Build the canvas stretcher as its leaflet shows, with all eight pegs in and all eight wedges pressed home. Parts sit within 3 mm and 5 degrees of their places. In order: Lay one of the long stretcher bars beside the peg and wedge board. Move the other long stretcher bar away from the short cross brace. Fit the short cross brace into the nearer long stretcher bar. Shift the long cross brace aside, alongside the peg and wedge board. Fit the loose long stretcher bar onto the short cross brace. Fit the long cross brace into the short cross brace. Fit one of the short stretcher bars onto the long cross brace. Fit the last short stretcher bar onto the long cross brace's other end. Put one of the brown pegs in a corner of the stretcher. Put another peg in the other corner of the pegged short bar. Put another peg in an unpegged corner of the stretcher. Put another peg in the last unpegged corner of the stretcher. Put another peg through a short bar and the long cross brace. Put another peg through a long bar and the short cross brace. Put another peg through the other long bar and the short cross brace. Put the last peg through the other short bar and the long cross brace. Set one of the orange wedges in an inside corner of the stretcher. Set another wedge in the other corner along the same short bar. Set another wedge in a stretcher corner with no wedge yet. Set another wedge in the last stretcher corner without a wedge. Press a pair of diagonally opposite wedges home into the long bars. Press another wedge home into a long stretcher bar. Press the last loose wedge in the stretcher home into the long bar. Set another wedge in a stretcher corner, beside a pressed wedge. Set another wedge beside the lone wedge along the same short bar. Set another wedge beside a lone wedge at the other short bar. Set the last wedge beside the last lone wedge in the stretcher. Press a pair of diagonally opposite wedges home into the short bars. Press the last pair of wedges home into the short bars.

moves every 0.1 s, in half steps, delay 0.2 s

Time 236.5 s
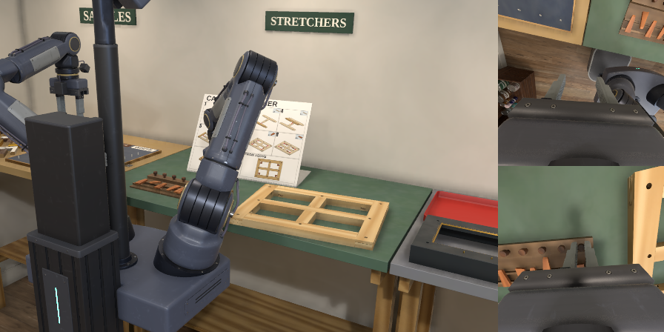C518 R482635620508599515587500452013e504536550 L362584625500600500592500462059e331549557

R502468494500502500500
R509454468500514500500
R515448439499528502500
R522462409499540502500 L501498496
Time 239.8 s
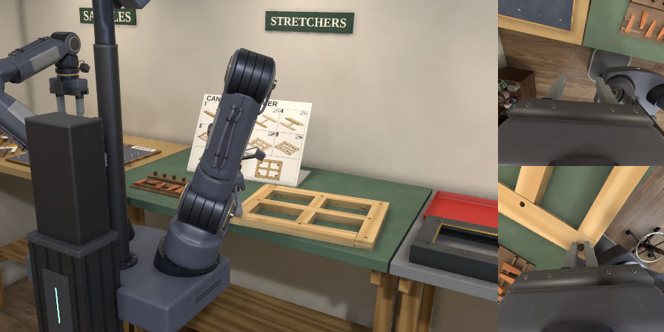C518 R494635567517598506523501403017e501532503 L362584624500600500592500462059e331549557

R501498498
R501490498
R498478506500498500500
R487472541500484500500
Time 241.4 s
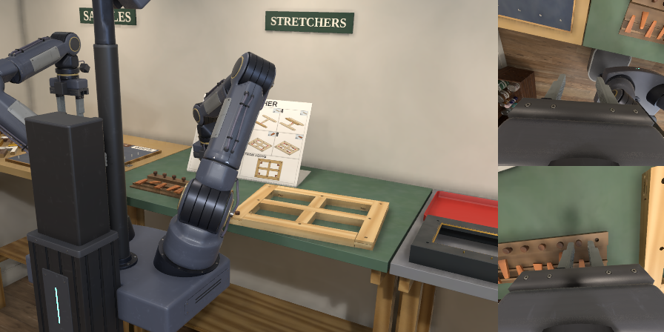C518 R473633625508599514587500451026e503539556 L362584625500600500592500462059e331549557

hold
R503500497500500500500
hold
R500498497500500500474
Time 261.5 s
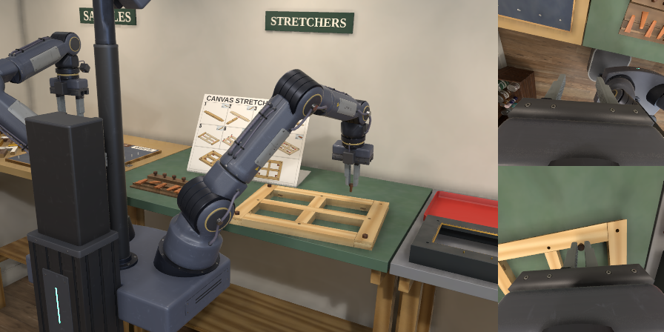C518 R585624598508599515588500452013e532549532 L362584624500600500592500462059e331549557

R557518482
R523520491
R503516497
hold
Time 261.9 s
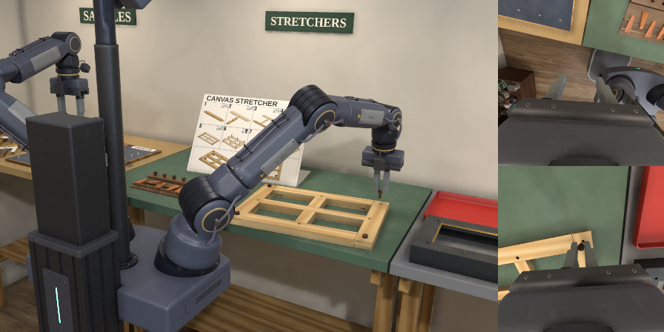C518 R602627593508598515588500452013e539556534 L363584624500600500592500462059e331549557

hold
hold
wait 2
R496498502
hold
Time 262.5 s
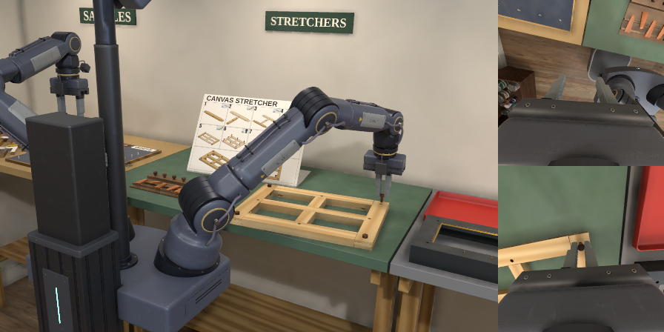C518 R601629593509598515588500452013e539556534 L363584624500600500592500462059e331549557

hold
hold
R498502496498500499500
R497504495498500496500
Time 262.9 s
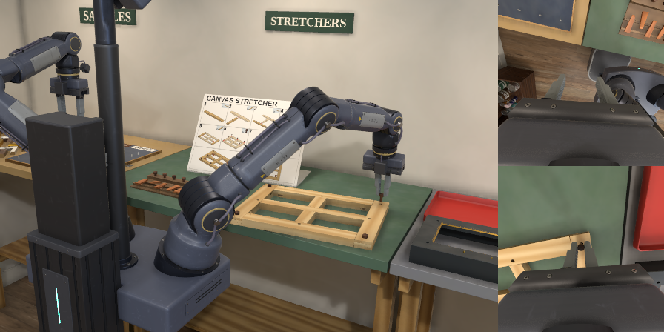C518 R601629594509598515588500452013e539555534 L363584624500600500592500462059e331549557

R497508497
R498510499
R498510499
R498506499
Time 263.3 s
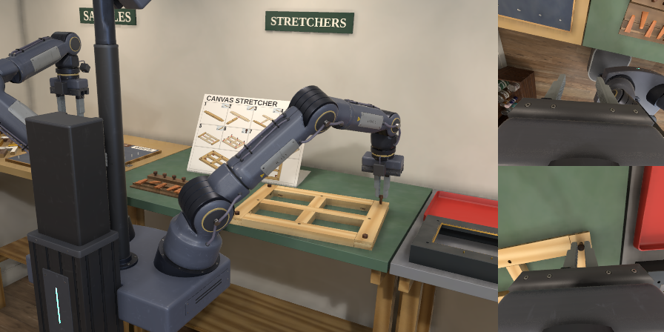C518 R601631593510598514588498452013e538555534 L362584624500600500592500462059e331549557

R498508499
R498514499
R498522499
R498526499500500500500
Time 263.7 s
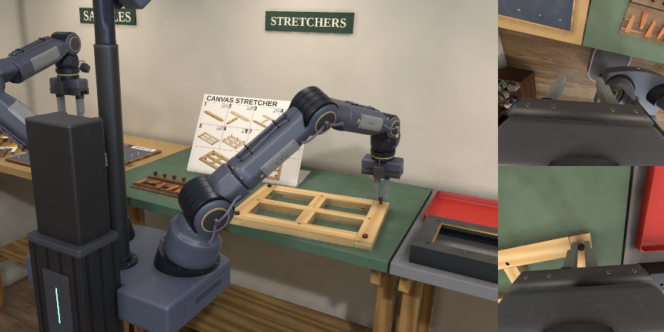C518 R601632594511598514588497452013e539555534 L362584624500600500592500462059e331549557

R497516497
R497500497
R498496499
hold
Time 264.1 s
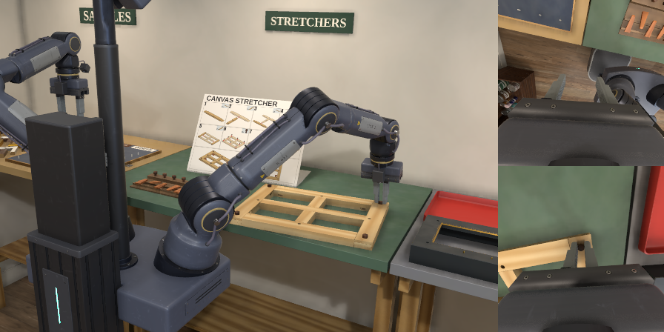C518 R601635594511598515588497452013e539556534 L362584624500600500592500462059e331549557

hold
R498496499500500500513
hold
hold
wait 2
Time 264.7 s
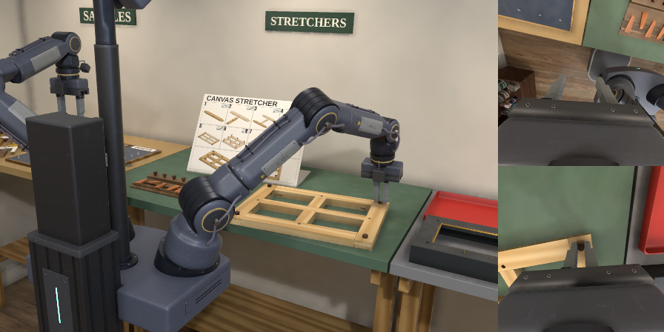C518 R601634594511598514588498452013e539556534 L363584624500600500592500462059e331549557

hold
R500498497
R500488497
R493478499
R457472511
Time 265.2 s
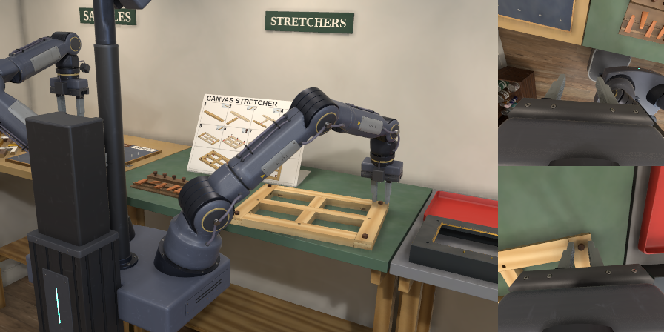C518 R601634593511598514588498452026e539556534 L363584624500600500592500462059e331549557

R417472524
R389480532
R381492533
R374498535
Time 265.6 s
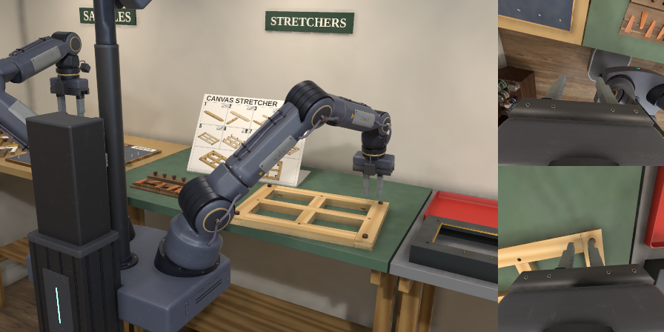C518 R589629597511598514588497452026e531548533 L362584624500600500592500462059e331549557

R374498535
R377498535
R375498536
R374498535e478486508
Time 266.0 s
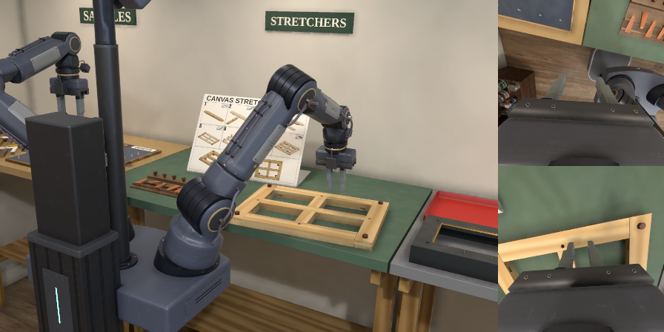C518 R562628605511598514587497452026e522541532 L362584624500600500592500462059e331549557

R374498535500500503500
R377500535
R375500536
R374498535
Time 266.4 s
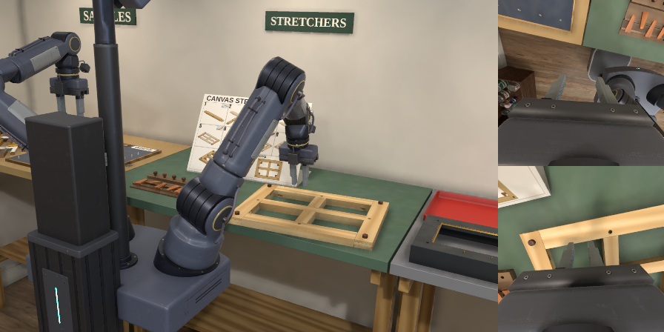C518 R535628613510598514587498452026e517538535 L362584624500600500592500462059e331549557

R374498535502500501500
R377500535
R380500535
R377498535
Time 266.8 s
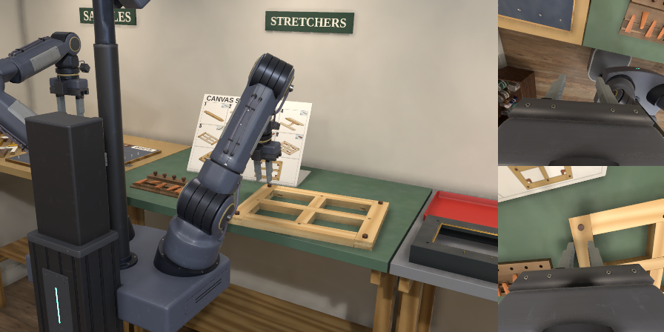C518 R507628621510598515588498452026e511537544 L362584624500600500592500462059e331549557

R377498535
R375498534
R380500535500500503500
R380500535e449520561
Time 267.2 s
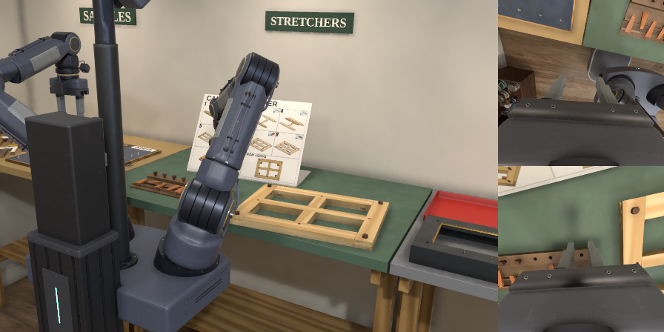C518 R480628629510598514587498452026e501538557 L362584624500600500592500462059e331549557

R386502533502500501500e447522557
R402512527
R426522519502500501500
R461526509
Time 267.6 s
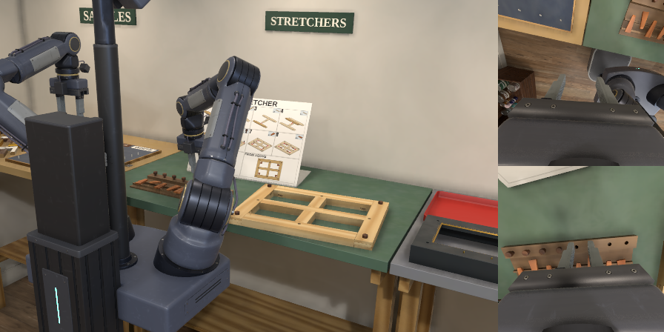C518 R454629637509599514587499452026e489543570 L362584625500600500592500462059e331549557

R489524501
R500514497
hold
hold
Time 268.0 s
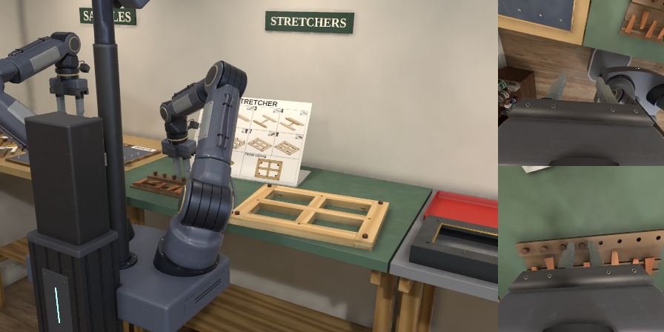C518 R447635639509599515587499451026e485545574 L362584624500600500592500462059e331549557

hold
hold
R503498497
R504498495
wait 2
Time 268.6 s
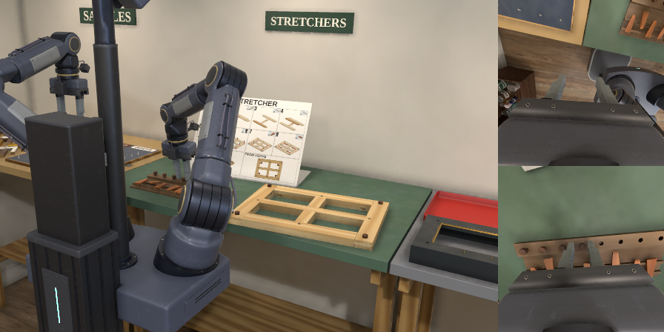C518 R447635639509599515587500452026e485545573 L362584625500600500592500462059e331549557

hold
R501498498500500500474
hold
R501500498
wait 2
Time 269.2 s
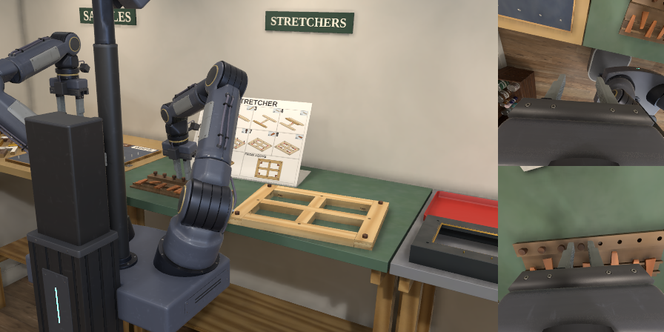C518 R447635639509599515587500452022e485545573 L362584625500600500592500462059e331549557

hold
R500490497
R500476497
R516458487
R545444468
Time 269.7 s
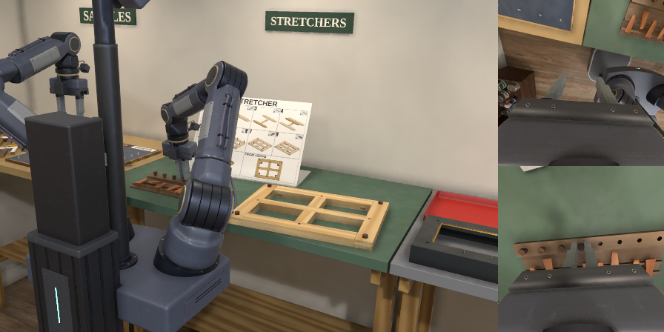C518 R447634639509599515587499452013e485545573 L362584625500600500592500462059e331549557

R575452445
R596474432
R604492426
R608496424
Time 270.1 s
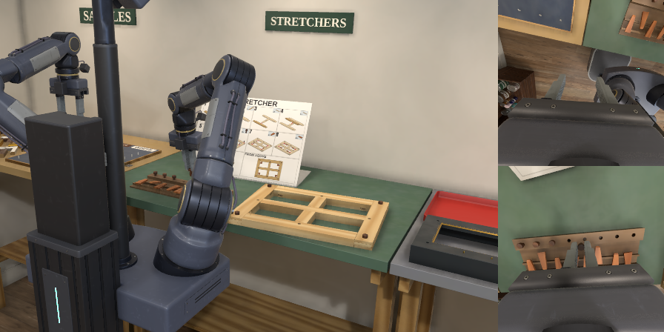C518 R459624631508598515588500452013e495537558 L362584624500600500592500462059e331549557

R608498424
R610500422497500500500
R607500423
R607500423
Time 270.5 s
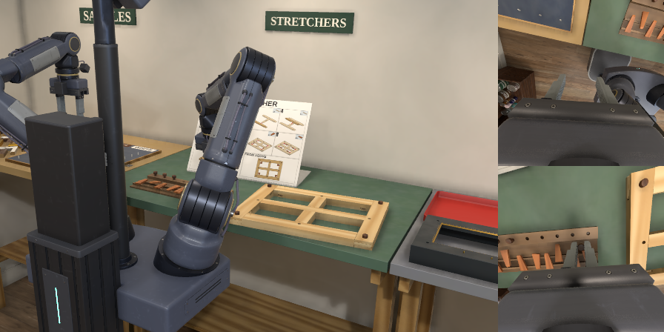C518 R479623617508598515587500452013e503533542 L362584624500600500592500462059e331549557

R596506429
R579514443
R555520463
R525522482
